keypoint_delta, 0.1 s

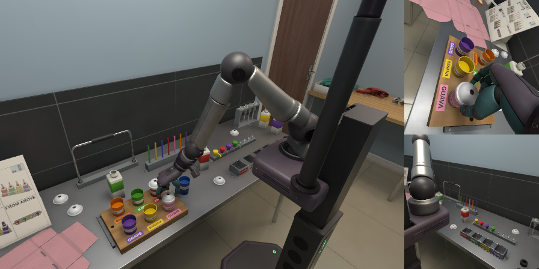R -104 724 695, 0 100 0, -94 0 -34, 32, tips 15 13 125, 16 78 126, 6 44 67, -10 41 59, -22 41 53. Base. Camera 828, 3 52 86, 100 -5 0

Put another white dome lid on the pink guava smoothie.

R500506500486501495514501505t500506500i500494500m500500500r500500501l500500500 B500500500
